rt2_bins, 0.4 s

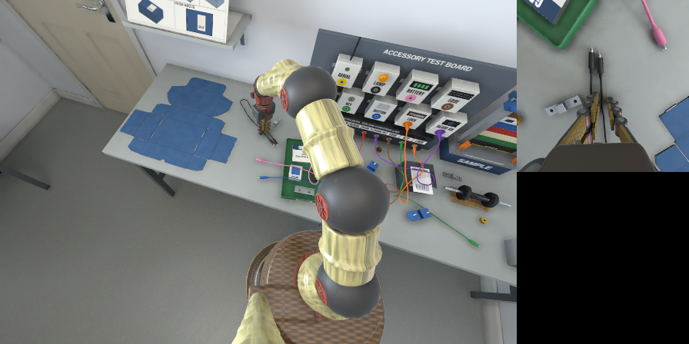R 685 208 20, 0 0 -100, -61 79 1, 16. Base. Camera 40 197 909, 43 2 -90, 5 -100 0

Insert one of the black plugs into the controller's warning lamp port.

0 128 128 128 128 128 128 254 128 128 128
